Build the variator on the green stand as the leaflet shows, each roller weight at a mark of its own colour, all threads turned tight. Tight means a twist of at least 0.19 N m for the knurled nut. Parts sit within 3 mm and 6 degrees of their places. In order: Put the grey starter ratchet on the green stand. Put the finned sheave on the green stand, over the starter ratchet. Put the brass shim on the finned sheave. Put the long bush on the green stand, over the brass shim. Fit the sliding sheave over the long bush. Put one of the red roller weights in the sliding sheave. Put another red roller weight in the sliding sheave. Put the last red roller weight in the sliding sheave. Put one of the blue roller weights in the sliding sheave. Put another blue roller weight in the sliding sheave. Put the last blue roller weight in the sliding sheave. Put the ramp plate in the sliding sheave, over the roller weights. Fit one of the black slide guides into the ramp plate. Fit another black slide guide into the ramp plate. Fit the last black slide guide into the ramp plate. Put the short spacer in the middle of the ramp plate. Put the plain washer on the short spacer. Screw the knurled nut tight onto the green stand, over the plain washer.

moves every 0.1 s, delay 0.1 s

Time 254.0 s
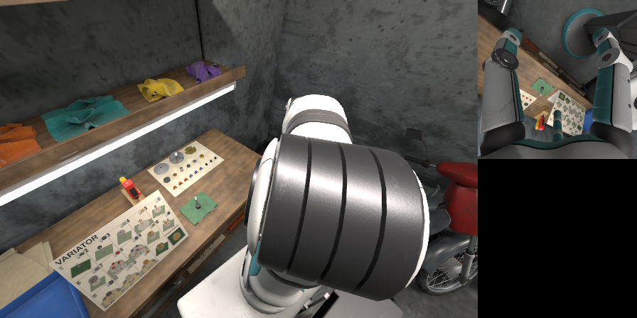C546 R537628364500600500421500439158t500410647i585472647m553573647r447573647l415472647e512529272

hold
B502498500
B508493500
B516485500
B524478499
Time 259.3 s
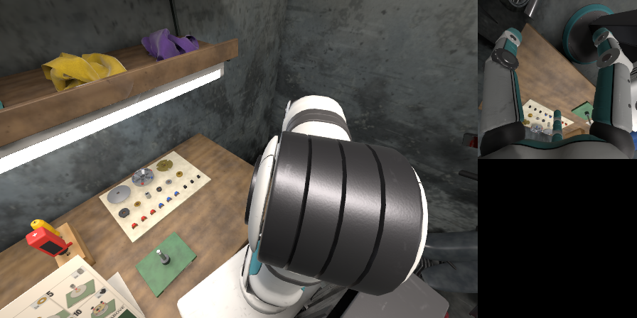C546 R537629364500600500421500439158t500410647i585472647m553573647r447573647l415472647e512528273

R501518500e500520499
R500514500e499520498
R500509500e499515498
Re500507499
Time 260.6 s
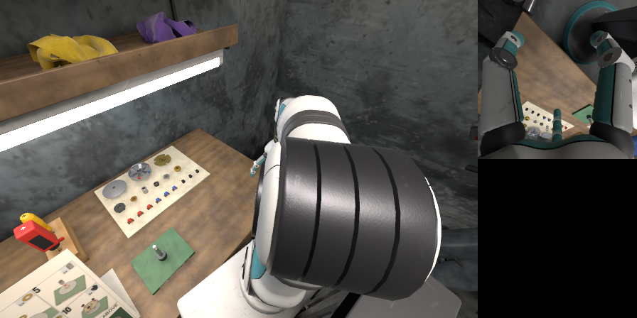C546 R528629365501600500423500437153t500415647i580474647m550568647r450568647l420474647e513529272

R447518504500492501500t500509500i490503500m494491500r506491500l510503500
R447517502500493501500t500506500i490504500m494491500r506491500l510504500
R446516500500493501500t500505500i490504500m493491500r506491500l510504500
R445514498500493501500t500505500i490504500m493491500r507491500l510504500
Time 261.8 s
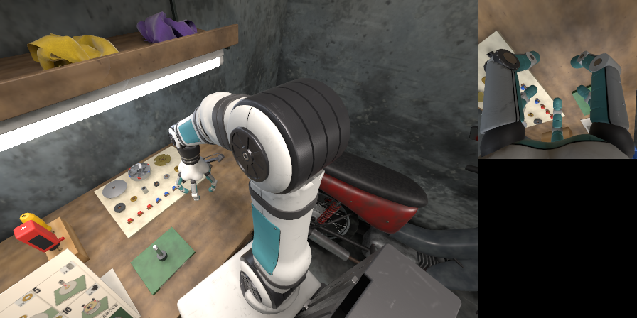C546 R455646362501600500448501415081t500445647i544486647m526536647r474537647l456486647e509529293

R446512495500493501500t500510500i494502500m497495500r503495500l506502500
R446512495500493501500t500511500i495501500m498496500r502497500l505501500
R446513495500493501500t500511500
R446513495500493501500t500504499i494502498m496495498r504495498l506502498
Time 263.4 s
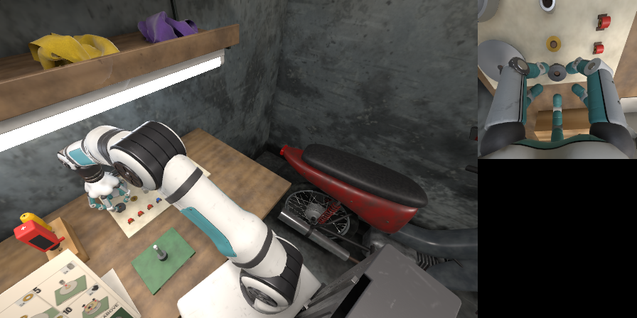C546 R375661356501600500481500402055t500464647i534489646m521529647r479529647l466489646e458557314

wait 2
R502498500
hold
R502498500
hold
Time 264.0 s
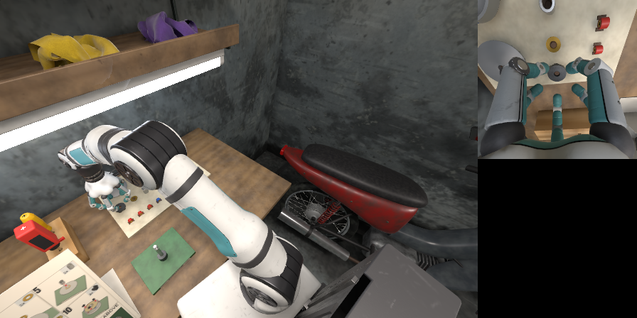C546 R375661357500600500481500402055t500464647i534489646m521529647r479529647l466489646e458557314

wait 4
R500508499
R499516499
R498519499
R499518499
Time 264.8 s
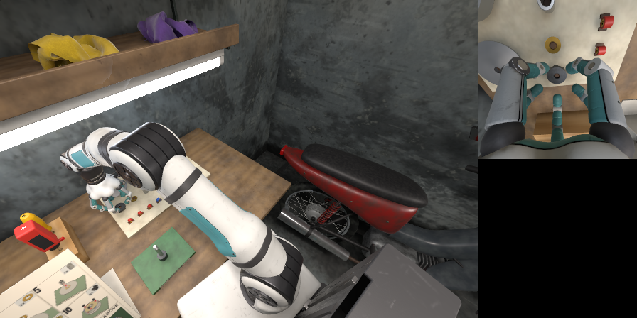C546 R375665356500600500481500402055t500464647i534489646m521529647r479529647l466489646e457558315

R501515499
R502511499
R502506500
R501501500
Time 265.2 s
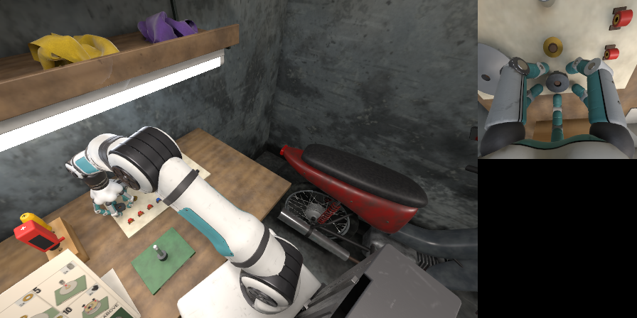C546 R374672356500600500481500402055t500464647i534489646m521529647r479529647l466489646e455561316

hold
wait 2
Rt500503500i499500500m499499500r501498500l501500500
Rt500506500i495501500m497496500r503496500l505501500
Rt500509500i492502500m495493500r505493500l508502500
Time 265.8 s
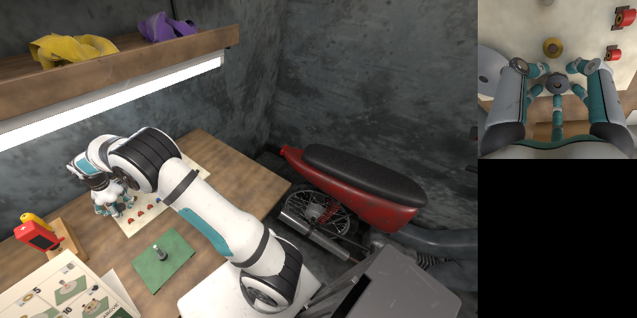C546 R374673356500600500481500402054t500466647i534489646m521529647r479528647l466489646e455562316

Rt500506500i490503500m494491500r506491500l510503500
Rt500506500i496502500m497496500r503496500l504502500
Rt500505500i495502500m497496500l505502500
Rt500504498i496502498m497496498r504496498l504502498
Rt500509495i487504494m491488493r509488493l513504494
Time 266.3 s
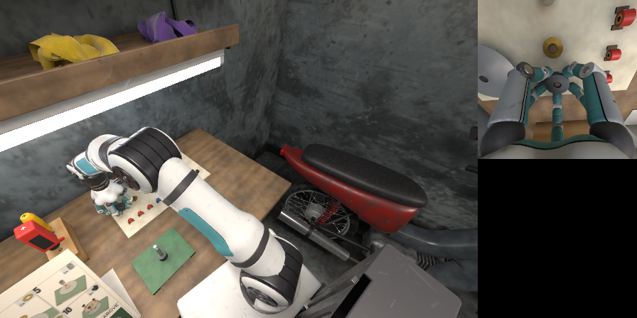C546 R374673356500600500481500402039t500473648i526491647m517523647r483523647l474491647e455561316

Rt500514492i480506489m487482488r514481488l520506489
Rt500516492i479507488m486480487r514480487l521507488
Rr514481488
Ri480507489
Rm486481488
R501497500
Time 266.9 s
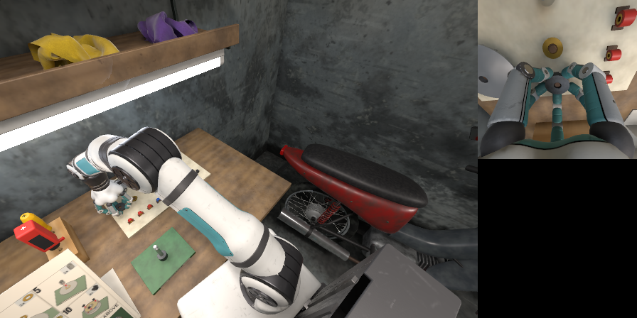C546 R374673356500600500481500402036t500475646i524492646m516521646r484521646l476492646e455562316

R501491500
R502483499
R509478493
R518478486
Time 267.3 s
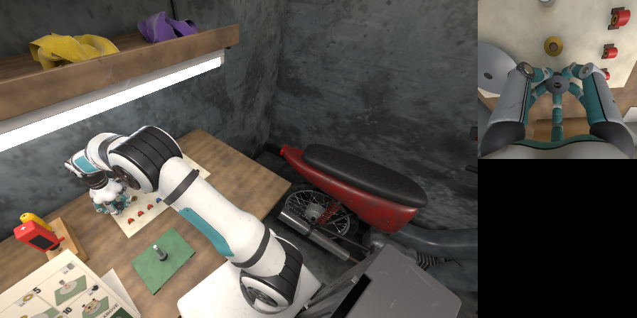C546 R374669356500600500481500402036t500475646i524492646m516521646r484521646l476492646e456560315

R530481475
R540484466
R544483463
R544480464
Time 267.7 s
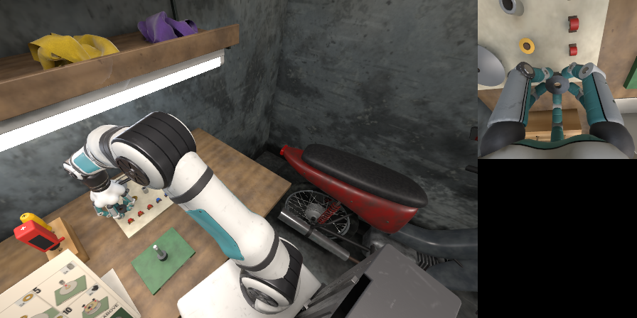C546 R386661346500600500481500402036t500475646i524492646m516521646r484521646l476492646e467547308

R543478464
R542476464
R543477465
R544479464
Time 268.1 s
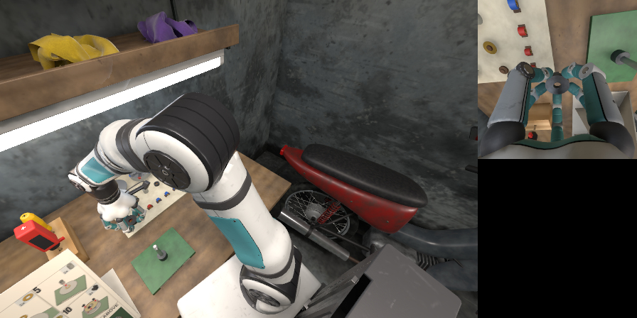C546 R405652330499600501481501402036t500475646i524492646m516521646r484521646l476492646e485535297

R545480465
R544481467
R537489472
R527497479
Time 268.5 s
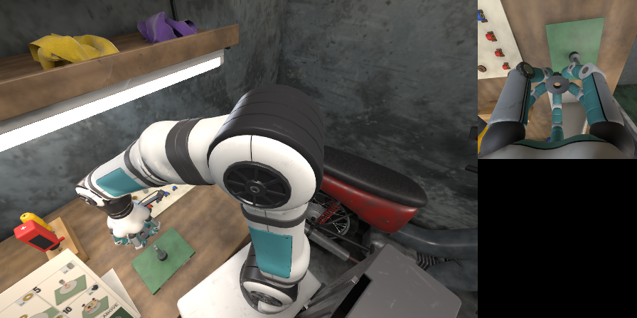C546 R424644315499600501481501402036t500475646i524492646m516521646r484521646l476492646e508529288

R515500490
R505500498
hold
hold
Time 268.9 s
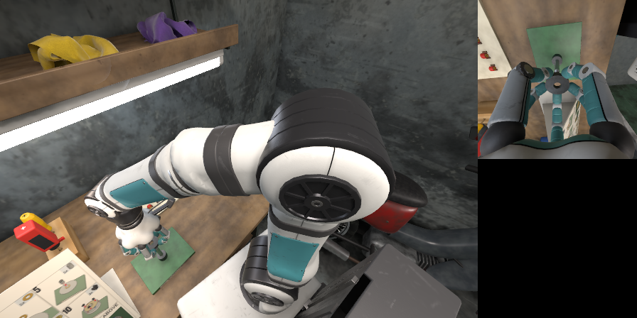C546 R431643309500600500481500402036t500475646i524492646m516521646r484521646l476492646e515528285

hold
Ri480508489m485482488r515482488l520508489
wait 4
R501499500
hold
hold
R501503500
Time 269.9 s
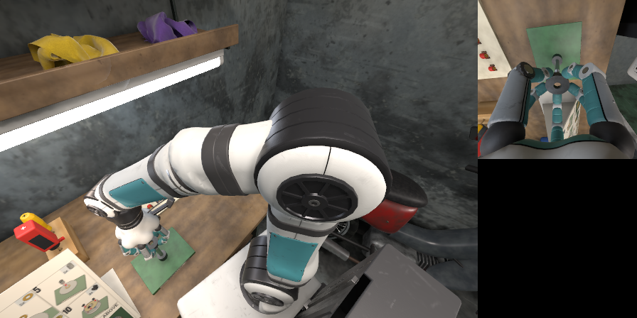C546 R431643309500600500481500402036t500475646i524492646m515522646r484521646l476492646e515528285

R502507500
R501508500
R501508501
R501508501
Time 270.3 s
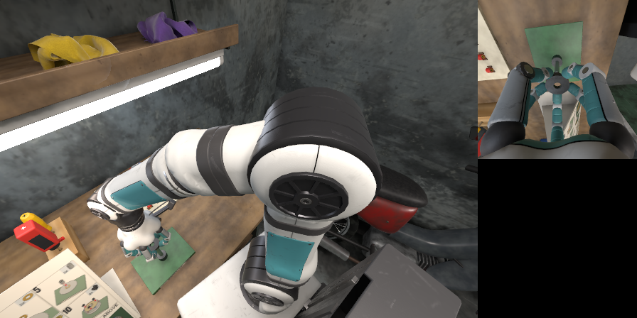C546 R431647309500600500481500402036t500475646i524492646m515522646r484521646l476492646e514528286

R501508500
R501513500
R502519500
R501523500
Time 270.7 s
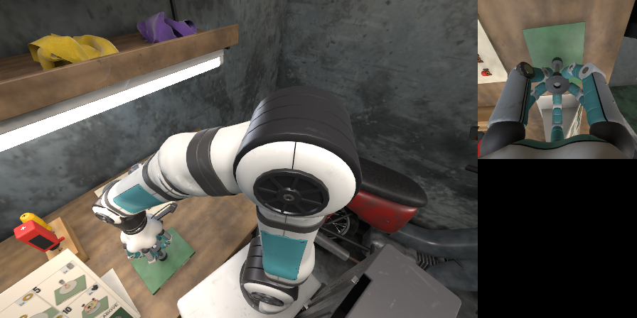C546 R431652309500600500481500402035t500475646i524492646m515521646r484521646l476492646e511529286

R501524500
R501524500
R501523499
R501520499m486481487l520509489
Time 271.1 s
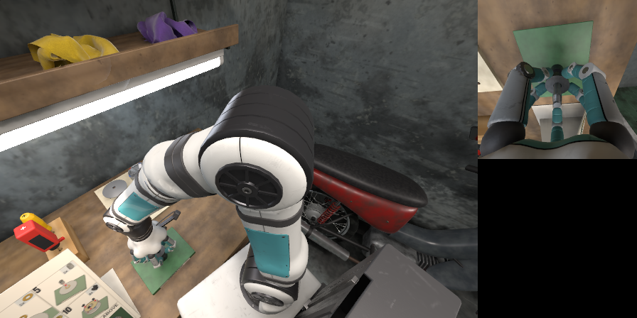C546 R431663309500600500481500402035t500475646i524492646m515521646r484521646l476492646e503530289

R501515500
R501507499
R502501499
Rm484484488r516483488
